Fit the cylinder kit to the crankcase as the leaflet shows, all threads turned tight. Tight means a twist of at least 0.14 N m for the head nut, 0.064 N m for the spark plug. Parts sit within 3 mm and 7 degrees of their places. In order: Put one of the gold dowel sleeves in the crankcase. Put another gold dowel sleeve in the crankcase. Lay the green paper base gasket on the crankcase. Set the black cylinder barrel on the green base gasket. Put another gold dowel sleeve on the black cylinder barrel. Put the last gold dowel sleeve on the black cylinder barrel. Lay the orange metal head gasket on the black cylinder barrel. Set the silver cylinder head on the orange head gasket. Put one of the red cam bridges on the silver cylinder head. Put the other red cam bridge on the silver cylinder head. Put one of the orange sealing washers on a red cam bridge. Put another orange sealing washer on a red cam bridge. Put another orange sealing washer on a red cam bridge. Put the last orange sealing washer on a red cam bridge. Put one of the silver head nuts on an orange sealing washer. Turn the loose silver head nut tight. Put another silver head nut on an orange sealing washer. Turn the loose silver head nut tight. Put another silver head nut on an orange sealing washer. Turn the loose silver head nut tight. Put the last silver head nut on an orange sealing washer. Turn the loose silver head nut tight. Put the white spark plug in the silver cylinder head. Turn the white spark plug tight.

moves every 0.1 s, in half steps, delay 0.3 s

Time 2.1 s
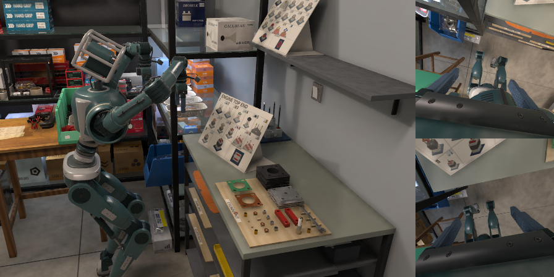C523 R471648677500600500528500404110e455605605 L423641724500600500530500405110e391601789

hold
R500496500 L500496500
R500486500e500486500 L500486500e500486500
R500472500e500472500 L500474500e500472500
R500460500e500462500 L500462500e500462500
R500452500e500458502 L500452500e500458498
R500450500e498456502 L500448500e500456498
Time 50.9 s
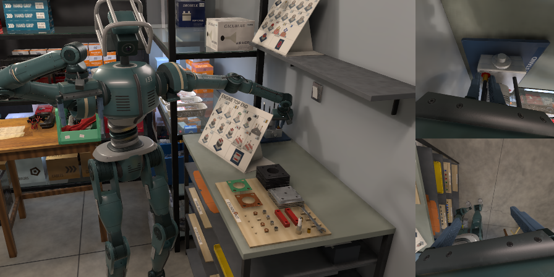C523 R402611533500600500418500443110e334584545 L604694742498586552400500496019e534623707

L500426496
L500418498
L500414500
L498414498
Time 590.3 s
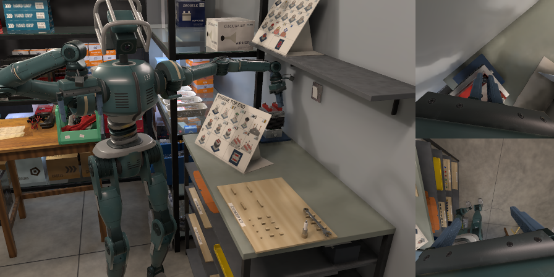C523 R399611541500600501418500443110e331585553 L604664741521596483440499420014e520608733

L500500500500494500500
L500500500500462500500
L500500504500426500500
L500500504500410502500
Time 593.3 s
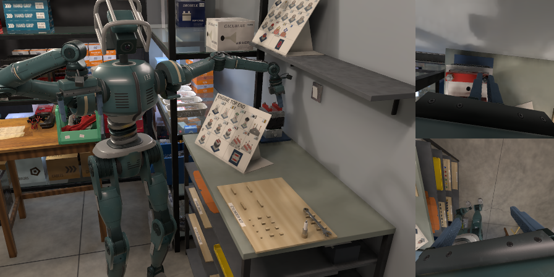C523 R399611541500600501418500443110e331585553 L604664742527596501508499400012e515603737

hold
hold
L502502504500518500500
L502502504500532500500
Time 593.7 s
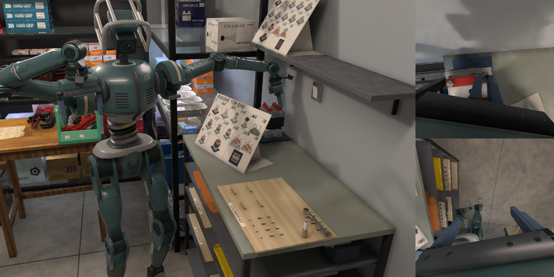C523 R399611541500600501418500443110e331585553 L604664742527596498495499400012e515604737

L502502504500538498500
L502502504500536498500
L502502504502524498500
hold
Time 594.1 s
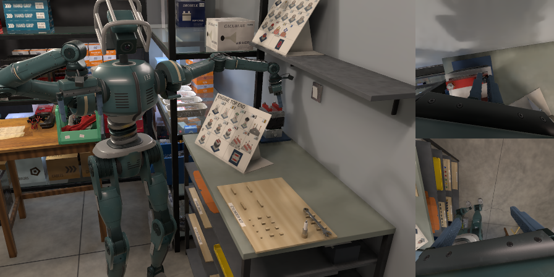C523 R399611541500600501418500443110e331585553 L604664741526596494482499402013e516605737

hold
L500502500500500500500
hold
hold
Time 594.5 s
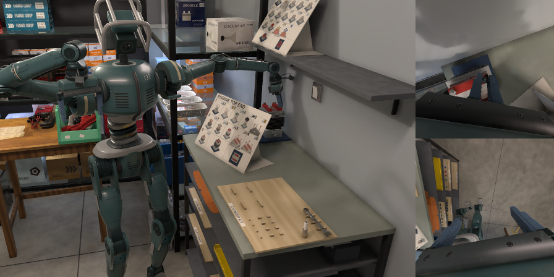C523 R399611541500600501418500443110e331585553 L604664741526596491469499405013e516605737

hold
L500500500
hold
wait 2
L500500500500500500510
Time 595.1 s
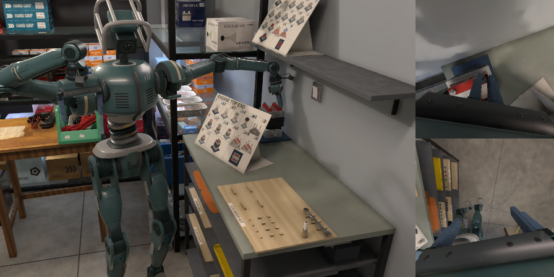C523 R399611542500600500418500443110e331585553 L604664741526596491470499405013e516605737

L500500500500500500508
hold
hold
hold
L500490500500502500500
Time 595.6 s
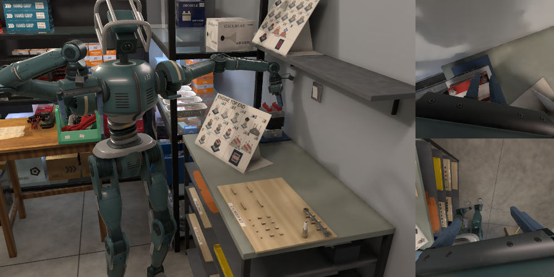C523 R399611542500600500418500443110e331585553 L604664741526596491470499405021e516605737

L502476498
L503472484500500498503
L503478460
L504486452500498496500
L503496460
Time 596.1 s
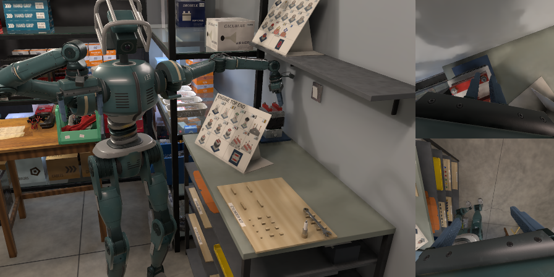C523 R400611542500600500418500443110e331585553 L605660740527596491469499405023e516605737

L502500476498500498500
hold
L500500498
hold
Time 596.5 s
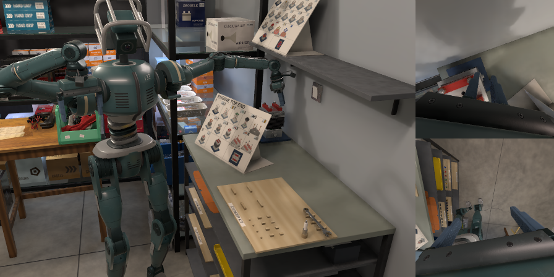C523 R399611542500600500418500443110e331585553 L605659732529595491470500405024e515603738

hold
B503499500
B511496500
B522492500
B533488500
B543485500
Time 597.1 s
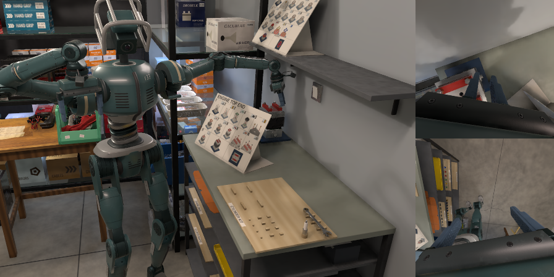C523 R400611541500600500418500443110e332585551 L605659731529595490470499405024e515603736

B550483500
B556480500
B560479500
B562478499
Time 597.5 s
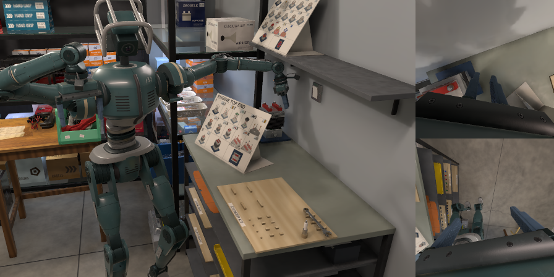C523 R404611525500600500418500443110e337585534 L610659715529595490470499405024e520603718

B562478499
B560479500
B556480500
B550482500
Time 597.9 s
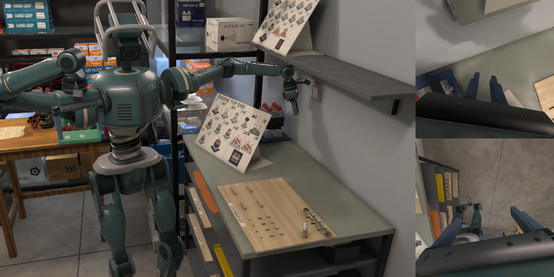C523 R412611498500600500418500443110e344585507 L618659688529595490469500405024e528603691

B542485500
B532489500
B522493500
B511496500
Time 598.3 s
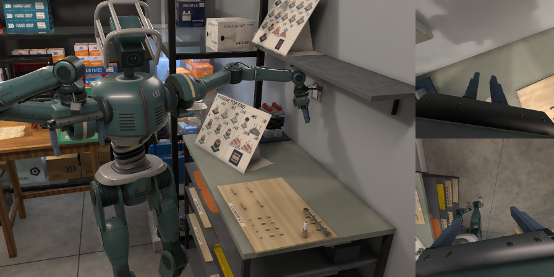C523 R418611474500600501418500443110e351585484 L624659664529595491469500405024e535603669

hold
hold
hold
hold
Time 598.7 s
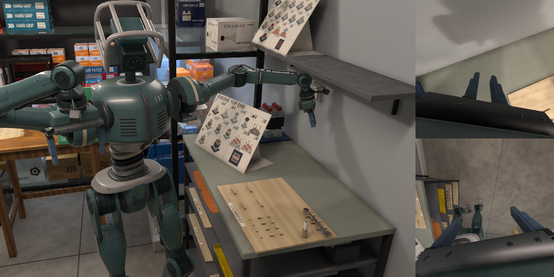C523 R421611466500600501418500443110e353585478 L627659655529595491469500405024e536603662

hold
hold
hold
hold
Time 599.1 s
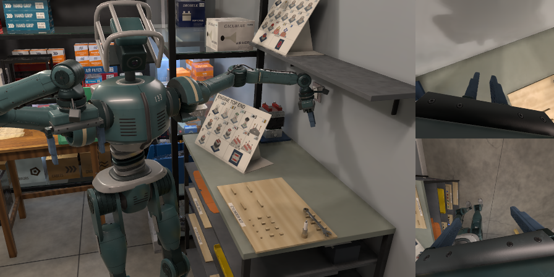C523 R421611467500600500418500443110e353585478 L627659656529595490469500405024e536603663

L498502496
L494508475500498502500
L488514451500494504500
L480522418498490504500
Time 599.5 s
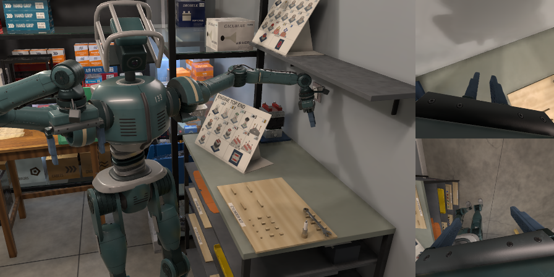C523 R421611466500600500418500443110e353585478 L627659656529595490469499405024e536603663

L474526394498488506500
L469526381497486508500
L467524375499484510500
L465522375499484510500
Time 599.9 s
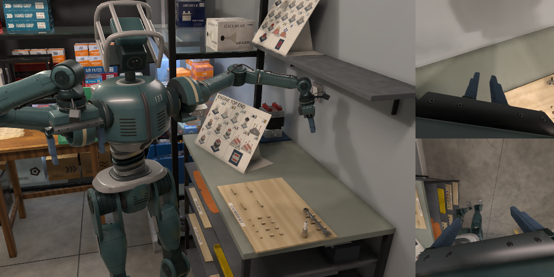C523 R421611466500600500418500443110e353585478 L623662643527596491475498403024e536602663

L465522375499484510500
L465520375499484510500
L465518373499486510500
L465518373499486510500
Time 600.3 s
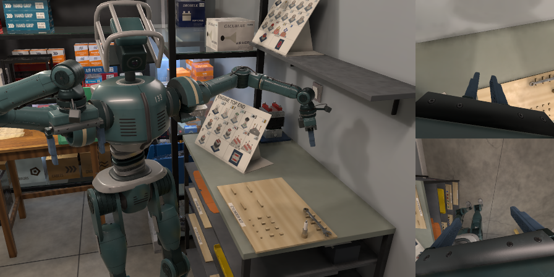C523 R421611466500600500418500443110e353585478 L616668613521597494487496401024e542605657

L465518375499484510500
L465518375499484510500
L467518373499484510500
L467518373501486510500
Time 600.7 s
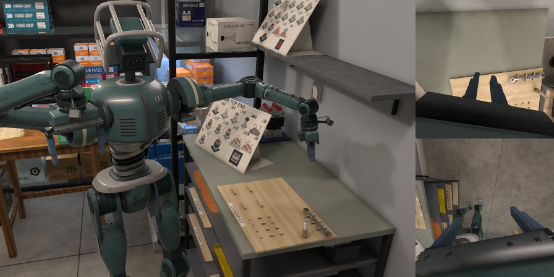C523 R421611466500600500418500443110e353585478 L608672586515599495499495400024e551615644

L465518375501486508500e525538400
L465516375501484508500e520526391
L465516375501484508500
L465518375501484508500
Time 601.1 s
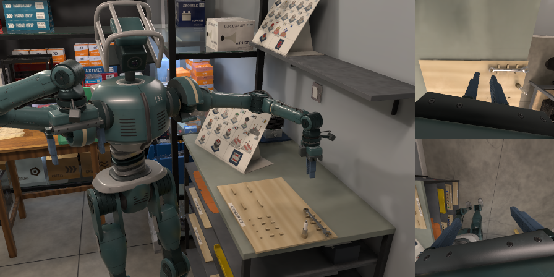C523 R421611466500600500418500443110e353585478 L602676559509600497511496401024e558625624

L467520377503486508500
L468526385503486508500
L471534402502488506500
L482540439500492502500
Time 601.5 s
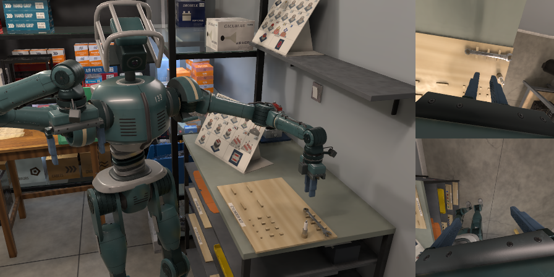C523 R421611466500600500418500443110e353585478 L595680532502600499523499403024e559630598

L494542473
L500528496
L500510500
L500500500
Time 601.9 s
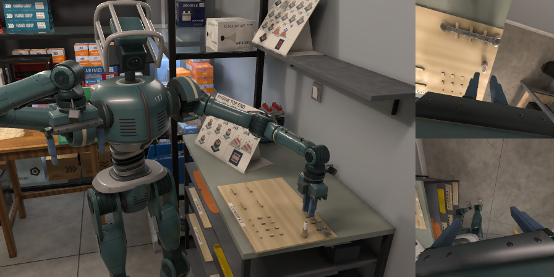C523 R421611466500600500418500443110e353585478 L591689517499600500530501404024e555633582

hold
hold
hold
hold
L500512504
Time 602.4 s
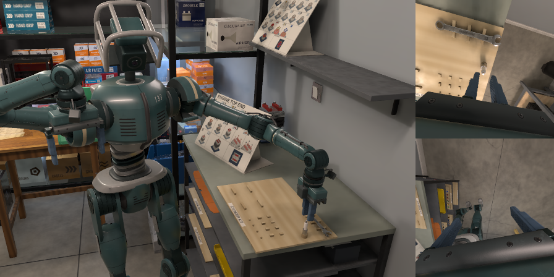C523 R421611466500600500418500443110e353585478 L591690517500600500529500404024e555633582

L500524506
L500526504
L500520502
L500518500
L500520500
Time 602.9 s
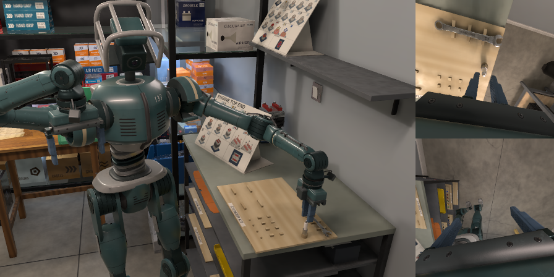C523 R421611466500600500418500443110e353585478 L591693518500600500529500404024e555635583

L500520500
L500518500
L500518500
L500516500
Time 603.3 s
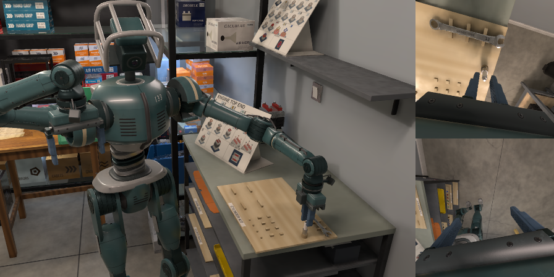C523 R421611466500600500418500443110e353585478 L591697518500600500529500404024e554637582

L500510500
L500504500
hold
L500500500500500500483
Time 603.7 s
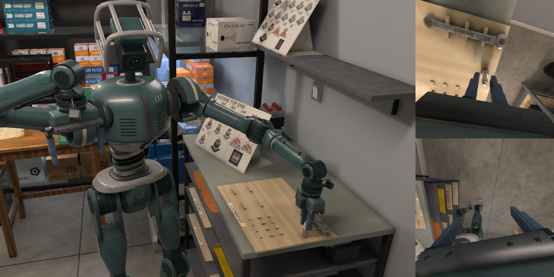C523 R421611466500600500418500443110e353585478 L591701518500600500529500404024e553638582

hold
hold
hold
L500496500
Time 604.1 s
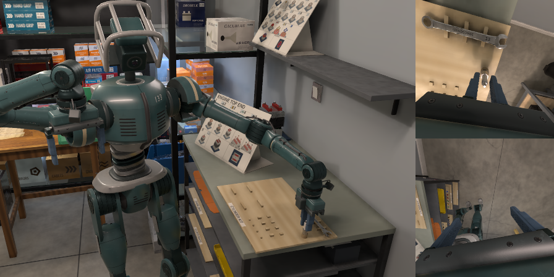C523 R421611466500600500418500443110e353585478 L591701518500600500529500404015e553638582

L500480500
L500464500500500500497
L500460500500500500497e509478509
L500464500
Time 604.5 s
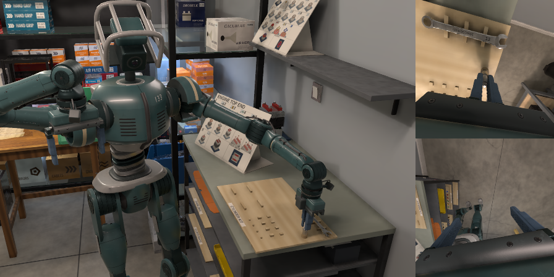C523 R421611466500600500418500443110e353585478 L591700518500600500529500404010e554637582

L500478500
L500492500
hold
hold
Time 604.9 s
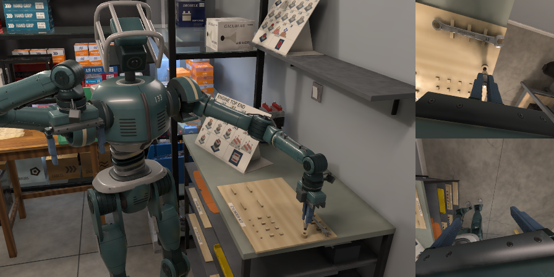C523 R421611466500600500418500443110e353585478 L591693518500600500529500404011e555634583

hold
B497501500
B490503500
B480507500
B469511501
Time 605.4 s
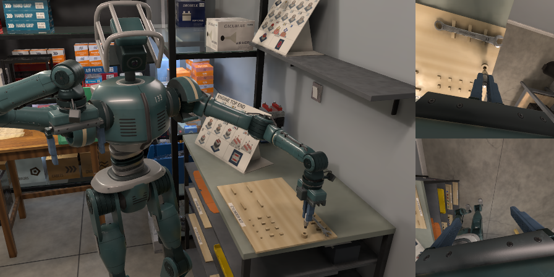C523 R421611467500600501418500443110e352585478 L591692518500600500529500404011e555634584

B458515501
B450517501
B445519500
B441521500
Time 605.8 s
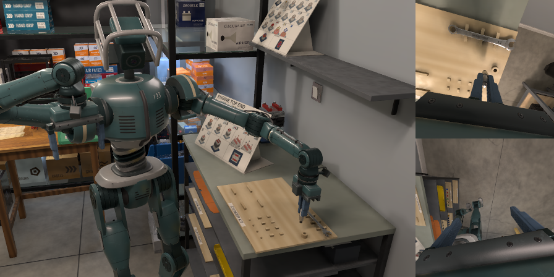C523 R417611479500600501418500443110e349585491 L587693531499600500529500404011e551634596

B438522501
B438521501
B439521501
B443520501
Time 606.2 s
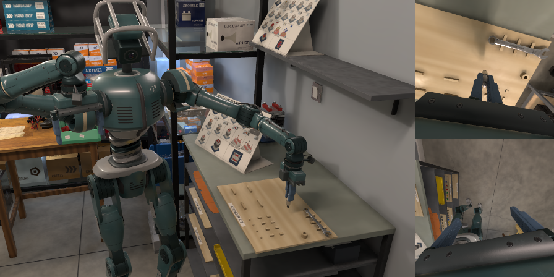C523 R410611505500600501418500443110e342585516 L580692557500600500529500404011e544634622

B448518501
B456515501
B464512500
B474509500
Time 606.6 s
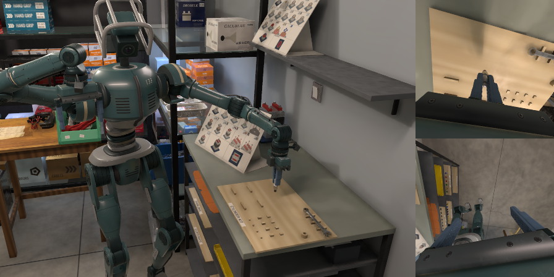C523 R403611531500600500418500442110e335585542 L573692583500600500530500405011e537634648

B485505500
hold
hold
hold
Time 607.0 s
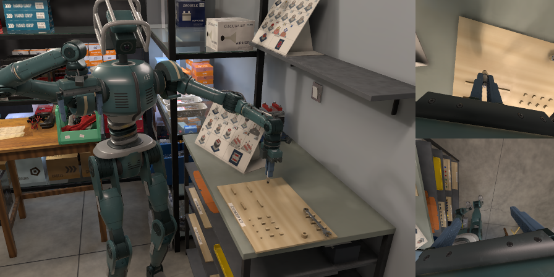C523 R399611543500600500418500442110e331585554 L569692596500600500530500405011e533634661

hold
hold
hold
hold
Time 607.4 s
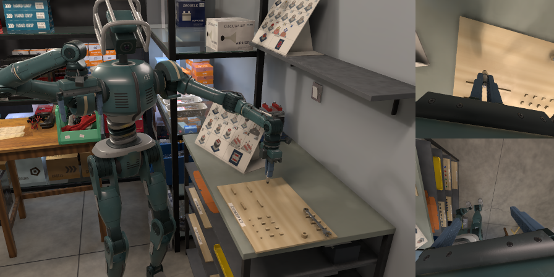C523 R399611542500600500418500442110e331585554 L569692595500600500530500405011e533634660

hold
Le494514498
L498500500e490526495
Le488528493
